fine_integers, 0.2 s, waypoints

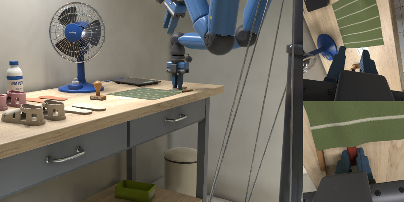R 503 -186 862, 0 0 -100, 100 8 0, 16. L 414 39 1138, 47 -25 -85, -74 42 -53, 30. Base. Camera -457 1414 1124, 56 -81 -17, -82 -57 1
50263,-18633,86201,21340,23046,7,1566,41364,3854,113763,-13938,23948,-6731,3041,0,0,0

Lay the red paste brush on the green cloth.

50400,-18635,85971,21359,23030,-36,49,41488,3843,113676,-13947,23959,-6719,3041,10,5,3
